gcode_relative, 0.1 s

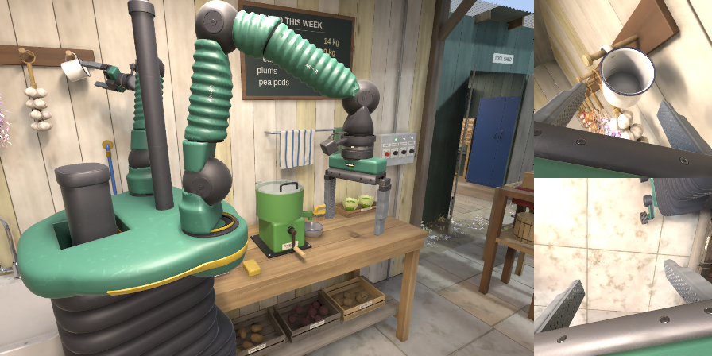R 285 -433 1400, 0 0 -100, 0 100 0, 110. L 52 761 1814, -62 76 21, 46 56 -69, 99. Base. Camera -230 -722 1643, 65 72 -25, 74 -67 -2

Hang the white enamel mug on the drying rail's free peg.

T2 G91 G1 X7.1 Y-17.9 Z-6.7 A0.0 B0.0 C0.0 S109.9
